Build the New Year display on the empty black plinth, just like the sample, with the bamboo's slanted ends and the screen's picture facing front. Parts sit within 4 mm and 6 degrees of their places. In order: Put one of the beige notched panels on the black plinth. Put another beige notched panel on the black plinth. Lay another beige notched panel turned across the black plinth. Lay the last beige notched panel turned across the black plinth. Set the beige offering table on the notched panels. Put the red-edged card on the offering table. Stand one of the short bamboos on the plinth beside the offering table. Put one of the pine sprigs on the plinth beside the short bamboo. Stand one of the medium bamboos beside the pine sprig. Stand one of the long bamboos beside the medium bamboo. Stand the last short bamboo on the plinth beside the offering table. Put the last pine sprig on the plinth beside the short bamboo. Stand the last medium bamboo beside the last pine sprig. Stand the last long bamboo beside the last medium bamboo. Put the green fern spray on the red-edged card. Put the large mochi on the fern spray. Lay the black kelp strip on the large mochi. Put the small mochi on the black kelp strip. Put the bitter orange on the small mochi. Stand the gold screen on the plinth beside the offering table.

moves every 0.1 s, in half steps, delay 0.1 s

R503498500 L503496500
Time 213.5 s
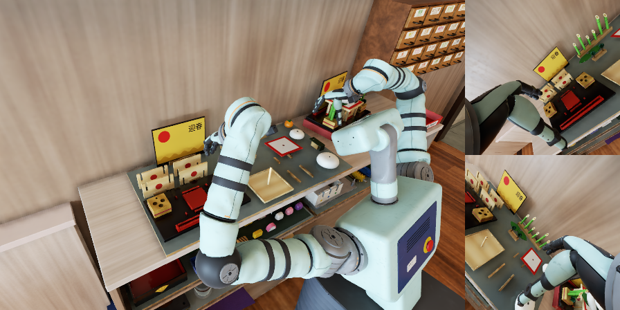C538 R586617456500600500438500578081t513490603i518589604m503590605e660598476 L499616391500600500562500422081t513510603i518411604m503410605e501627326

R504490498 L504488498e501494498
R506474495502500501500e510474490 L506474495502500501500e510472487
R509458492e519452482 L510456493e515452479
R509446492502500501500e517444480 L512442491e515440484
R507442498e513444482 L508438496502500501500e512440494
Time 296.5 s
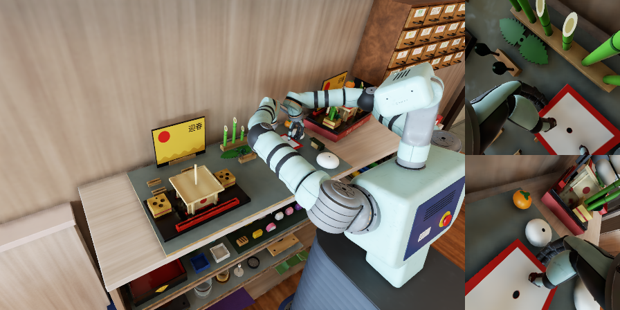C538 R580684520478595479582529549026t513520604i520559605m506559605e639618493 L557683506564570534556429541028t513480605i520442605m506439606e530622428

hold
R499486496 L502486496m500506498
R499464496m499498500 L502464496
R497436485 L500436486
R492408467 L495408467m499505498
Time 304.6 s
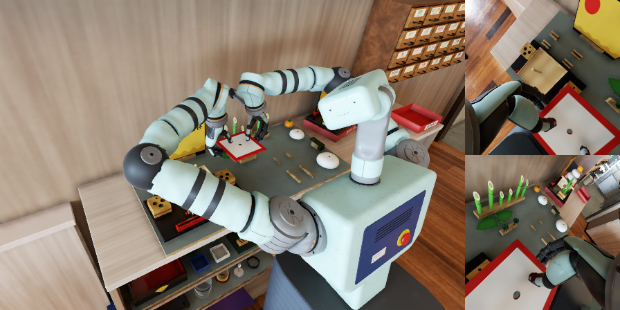C538 R524635446474595482579532553026t513520604i520559605m505559605e588587459 L501633431558571539559430541027t513480605i520441606m505441605e464592355

B501509500
Ri500497500 B501509500
Lm500503500 B501508501
B501506501
B501505500
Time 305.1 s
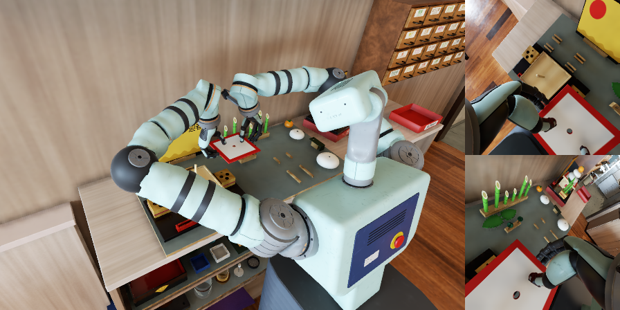C538 R519635444474595482579532553026t513520604i520559606m505559605e583587457 L497633429558571539559430541027t513480605i520441606m505441606e459592353

B501504500
Lm500504499
Ri500498499 B500503500
B502512500
Lm500505498 B504526500
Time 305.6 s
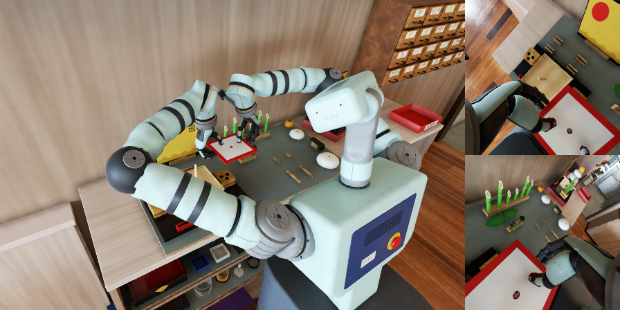C538 R518635444474595482579532553026t513520604i520558606m505559605e581587456 L495634428558572539559430541027t513480605i520441606m506440606e457592352

R491500494502500499500 B506539500
B507548501
Lm499504499 B507549501
B506543500
B505532500
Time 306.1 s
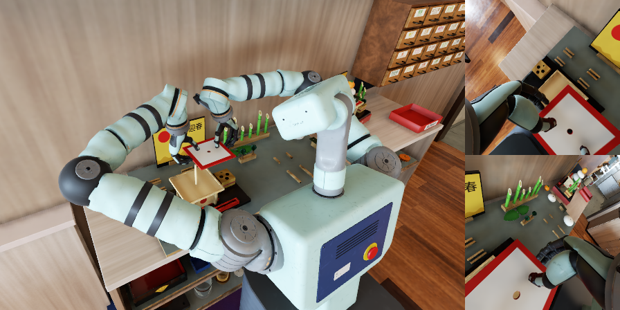C538 R496636434475595482579531553026t513520604i520559605m505559605e561587448 L474634419558571540558430541027t513480605i520441606m506442605e437592343

B503516500
Ri500498500
hold
hold
hold
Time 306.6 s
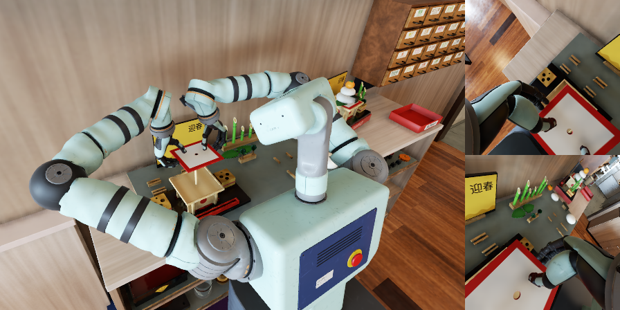C538 R491635432474595482579532553026t513520604i520559605m505559605e554587445 L468633416558572539559430541027t513480605i520441606m505442605e429591340

R493498493 Lm501503500
Ri500497499
hold
hold
hold
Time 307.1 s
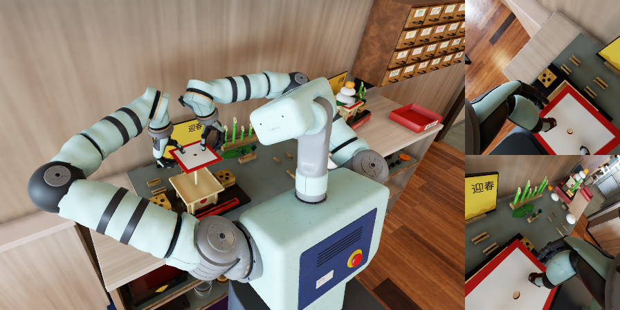C538 R489636431474595482579531553026t513520604i520558605m505559605e553587444 L467634416558571540558430541027t513480605i520441606m506441606e429592340

Ri500498500m500498500 Lm500504499
hold
R501488497 L503486501
R503474498 L506472501
L507480500
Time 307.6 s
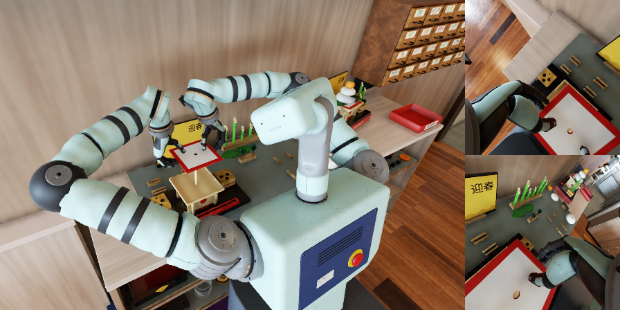C538 R489635431474595482579531553026t513520604i521559605m506559606e553587444 L467633416558571539558430541027t513480605i520441606m506441606e429591340

R503500498i499497499 L504502499
R502526499499500503500m499497499 L503524501m499503499
R500544500 L503542501500502500500m499503498
R500542500i499497500 L503542501
R502532499 L504530499
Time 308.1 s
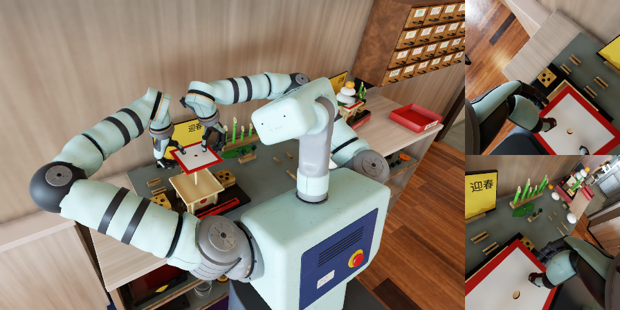C538 R490638431473595482578532553026t513520604i520558605m505559605e553589445 L467636416558572539559430541027t513480605i520441606m505441605e429593340

R503518498 L506518498
R503506498 L504506499
Rm501498499 Li499501499m500503500
hold
hold
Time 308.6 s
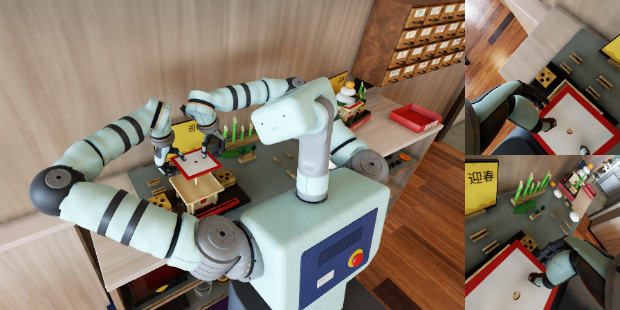C538 R490643431473595482578532553026t513520604i519558606m505558605e553592447 L467641416558572539559430540027t513480605i520441606m505442604e428595340

Ri500498499 Lm500503500
hold
Rm500498500 L504498499501500502500
R501498497503502501500 L503498501504500502500
R501498497506502501500i500498500 L501498502
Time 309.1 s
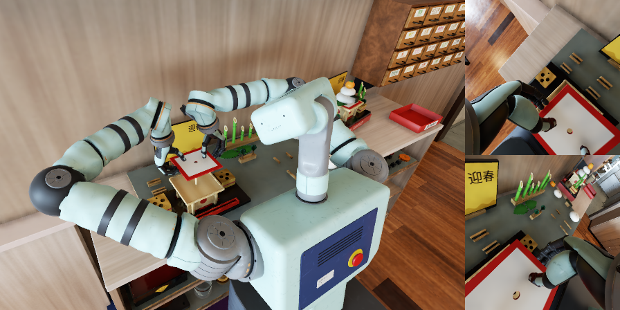C538 R490643431473595482578532553026t513520604i520558605m506558605e553592447 L467641416558572539559430540026t513480605i519442605m505441605e428595340

L501500502504502499500
R500498500504500502500
R500502500 L504502499503500501500
R502504499m499498499 L504504499
R503506498 L504506502
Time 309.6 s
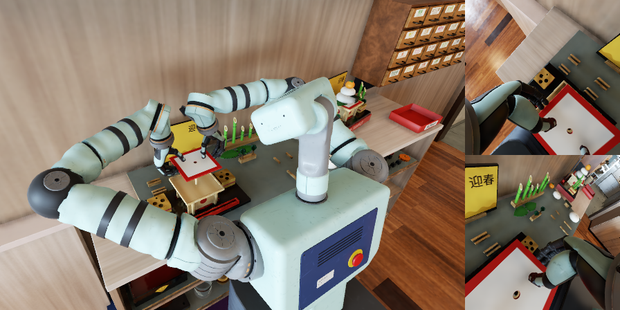C538 R489644431473595486579531554026t513520604i520559605m506559605e552592446 L466642416558571541560429538026t513480605i519442605m505441605e428595339

R503516498 L504516502
R502530499 L504530499
R502542499 L504540499
R502548499 L504548499m500504499
R502550499i500497499 L504550499
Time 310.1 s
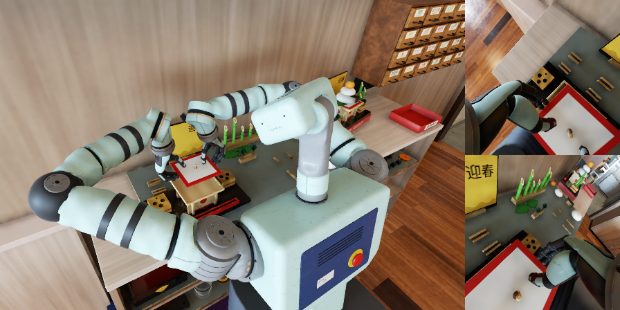C538 R489651431473595486579531554026t513520604i520559605m505559605e551597448 L466649416558571541560429538026t513480605i519442605m505441605e427598339

R502550499e493546512 L504550499
R502542499 L504542499
R502530499m500498500 L504530502
R503518498 L504516499
R503508498498500501500m501497500 L504506499
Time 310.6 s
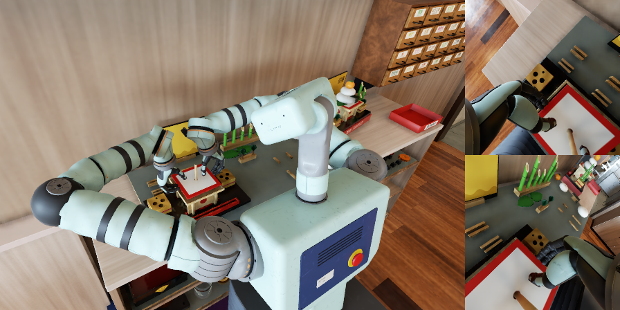C538 R489663431473595486579531554026t513520604i520559605m505559605e550606450 L466661416558571541560429538026t513480605i519442605m505441605e425603341

hold
R504498502 L502500499
L501498497
R506496501i500498500 L501496497
R507494503 L501494497
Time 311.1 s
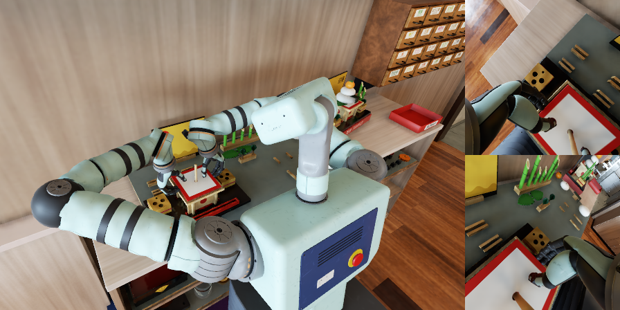C538 R489665431472595485579531553025t513520604i520557605m506557605e550607451 L466663416558571541560429538026t513480605i519442605m505443605e425604340

Ri500501501m499500500
R504496499m499502500 L502496499m500498501
Ri500502500 Lm500497501
Rm500502500
Lm500498500
hold
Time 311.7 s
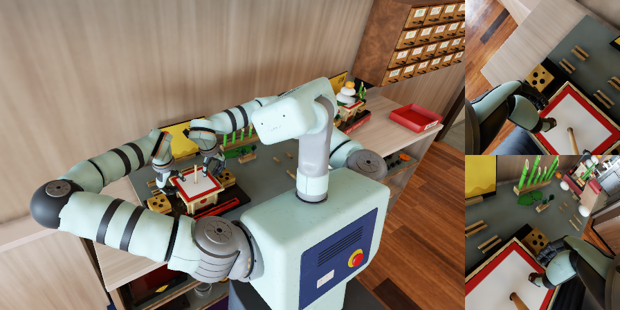C538 R490664432472595485579531553026t513520604i520558605m505559605e551606451 L465662416558571541560429538026t513480605i519442605m505442605e425604340

hold
hold
L506496501
R504498499
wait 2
R503494501
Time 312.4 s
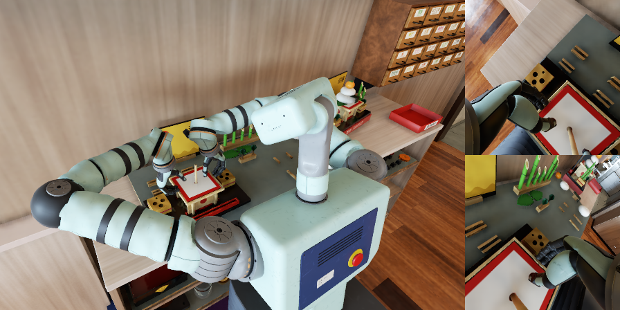C538 R490664432472595485579531553026t513520604i520558605m505559605e551606451 L466662416558571541560429538026t513480605i519442605m505441605e425604340

R503476501
R502452499
R504422499502498499500
R511400505502494499500 L502492499
R531402525502482496500 L503472498
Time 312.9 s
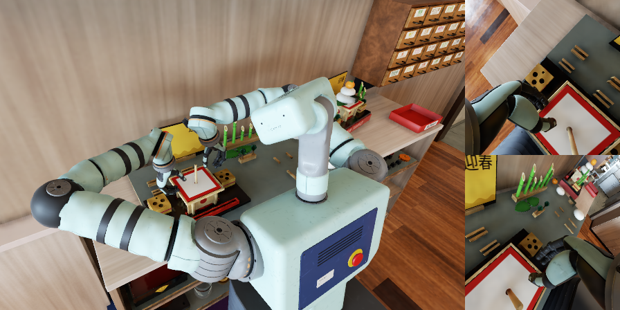C538 R490651432473595486578530554026t513520604i520558605m505559605e552599450 L466662416558571541560429538026t513480605i519442605m505441605e425604340

R557416548504468492500 L504448499t500498500i501501501m500502500
R577438566508454490500e582448521 L505426504498502501500t500496499i501500500e512468504
R588456576510442490500 L508414512497508502500t501489498i500503500m500505499e516460516
R593468580512434489500 L519434543491526508500t500499500i500501500m500501500
R594476581517430489500 L530464576487546516500
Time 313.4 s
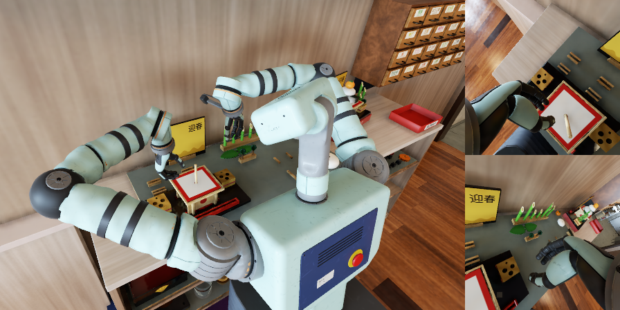C538 R509633447486598483551521583026t513520604i520558605m505559605e572582452 L466646418559572537563431536018t513474604i520443605m505444605e427597340

R594478581518428490500 L535490590486560522500
R593476580517430493500 L538502588485568525500
R593474577517436496500 L538506581489572529500
R593478572516444499500 L535506573493574532500
R580490561512458499500 L533506567496574534500
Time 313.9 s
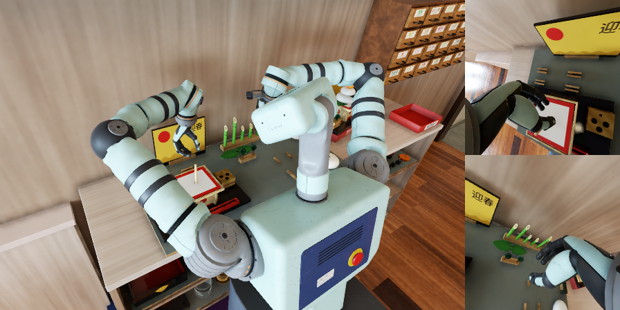C538 R535628470500600495490505599026t513520604i520558605m505559605e609581455 L476645440548587491587451496022t513478604i520443605m505444605e443589371

R564502551507474500500 L533508567501574533500
R536516531504486499500 L531508566507574532500
R512522511502494499500 L529510567511574531500
R502514499 L530514569516574530500
L533520570518572526500
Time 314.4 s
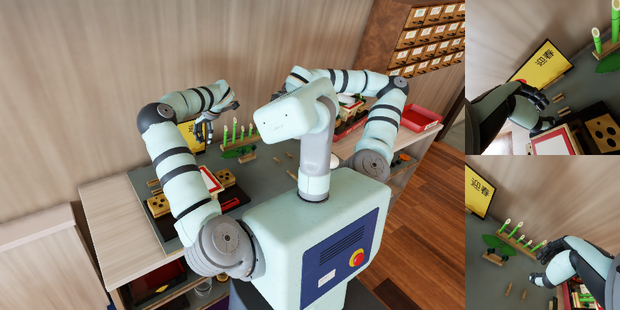C538 R548631480500600500471500596026t513520604i520558605m505559605e629589452 L484648459505597474573479435022t512478604i520443605m505444605e462587388

L534532564519564521500
L531544556518552516500
L519544535514534510500
L506536513508518504500
L501522502
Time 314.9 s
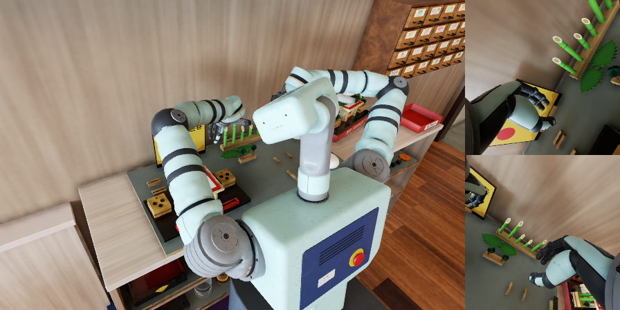C538 R548632480500600500471500596026t513520604i520558605m505559605e630589452 L491658474480598491537499407022t512478604i520443605m505444605e468594395

L499506498
R501496497 L499500496
hold
hold
hold
hold
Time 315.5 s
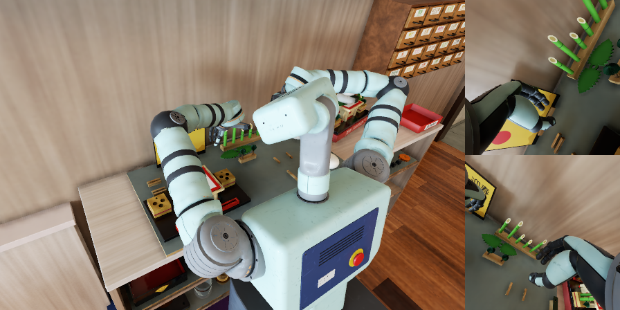C538 R548631480500600500471500596026t513520604i520558605m505559605e630589452 L491660474480598492535500406022t512478604i520443605m505444605e467596395

hold
R497496495 L497498495
hold
R497496495 L497496495
L498496497
hold
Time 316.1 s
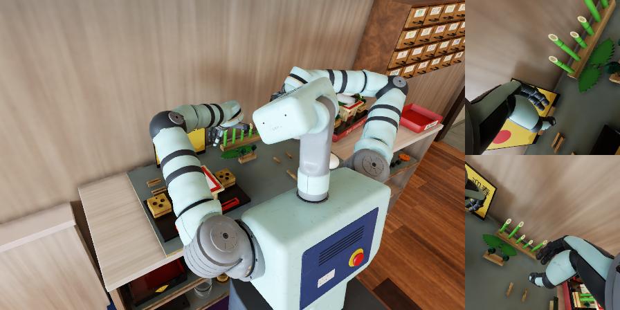C538 R547631479500600500471500596026t513520604i520558605m505559605e629589452 L490660474480598492535500406022t512478604i520443605m505444605e466596395

hold
B500494500
B500483500
B500469500
B500457500
B500448501
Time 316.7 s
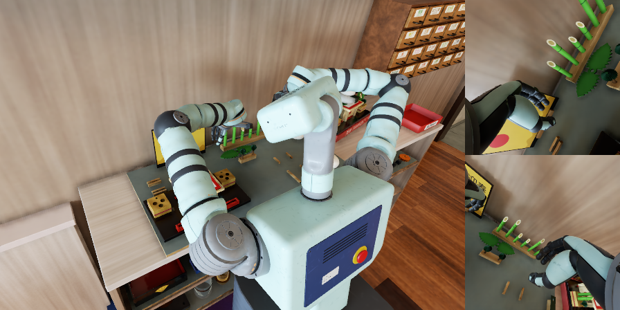C538 R552631482501600500471500596026t513520604i520558605m505559605e635589456 L495660477481598493535500406022t512478604i520443605m505444605e473596399

B500443501
B500442500
B500445500
B500453500
L496496493502502499500 B500462500
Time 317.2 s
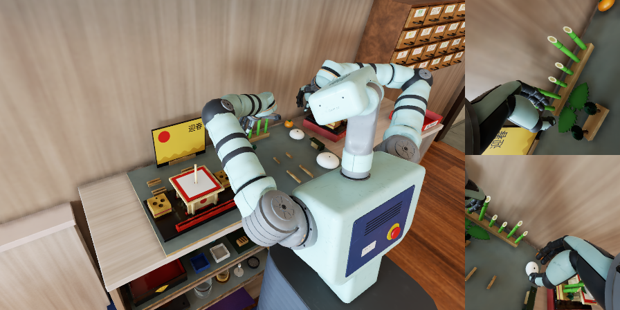C538 R580632500500600500471500596026t513520604i520558605m505559605e661589472 L523660494480598492535499406022t512478604i520443605m505444605e498596415

B500475500
B500489500
R493494493
hold
hold
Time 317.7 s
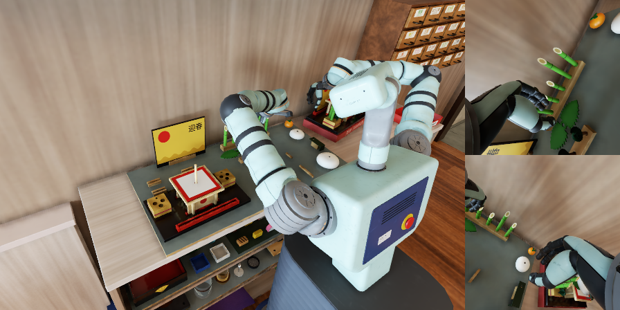C538 R589631506500600500471500596026t513520604i520558605m505559605e670589479 L532660500480598493535500406022t512478604i520443605m505444605e507596420

hold
hold
hold
hold
hold
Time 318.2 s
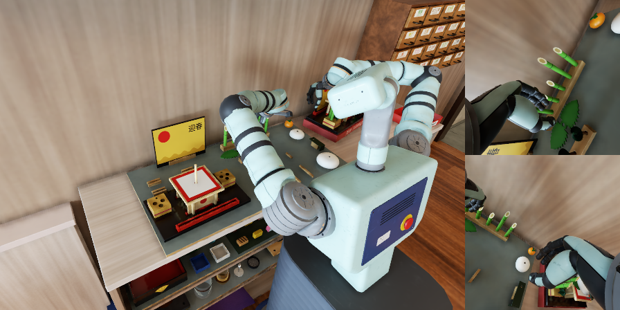C538 R589631506500600500471500596026t513520604i520558605m505559605e671589478 L532660500480598492535500406022t512478604i520443605m505444605e508596421

hold
L496480505500502500500
L488464515500506500500
L471470539500514500500
L455486562502518499500
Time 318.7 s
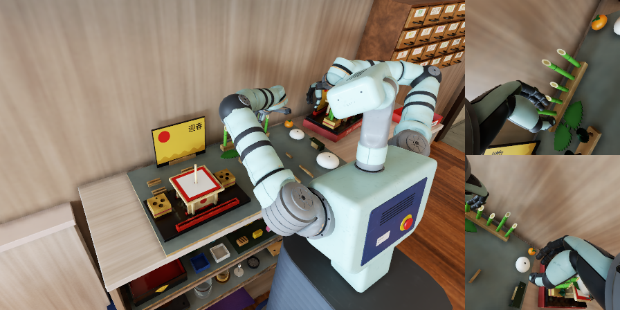C538 R589631506500600500471500596026t513520604i520558605m505559605e671589478 L531657502480598493533500405022t512478604i520443605m505444605e508595420

L454510560502518499500
L462526547503516501500
L479532526503510501500
L493528507
L497516499
